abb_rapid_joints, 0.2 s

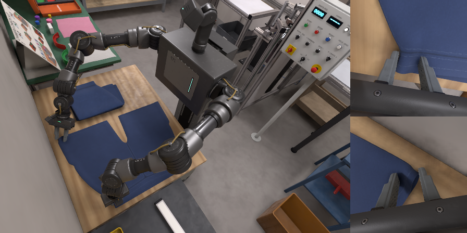R joints 85 33 -118 75 -27 -1 -82, 695 -235 18, 44 33 -84, 60 -80 0, 35. L joints 90 11 -126 57 -59 19 -138, 644 215 15, 0 0 -100, -99 15 0, 35. Torso joints 733. Base. Camera 745 466 1048, -51 -35 -79, -73 66 18
T_ROB_R: MoveAbsJ [84.7,32.5,-117.6,74.6,-26.7,-1.2,-82.0], vmax, fine, tool0;
T_ROB_R: g_MoveTo 34.5;
T_ROB_L: MoveAbsJ [90.2,11.1,-126.5,56.7,-58.5,19.1,-137.6], vmax, fine, tool0;
T_ROB_L: g_MoveTo 34.7;
Set_torso [732.5];
Set_base [0.0,0.0,0.0];

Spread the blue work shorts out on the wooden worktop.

T_ROB_R: MoveAbsJ [84.6,32.3,-117.6,74.1,-26.6,-1.0,-82.1], vmax, fine, tool0;
T_ROB_R: g_MoveTo 31.9;
T_ROB_L: MoveAbsJ [89.9,10.8,-126.8,55.7,-58.4,19.5,-138.0], vmax, fine, tool0;
T_ROB_L: g_MoveTo 32.0;
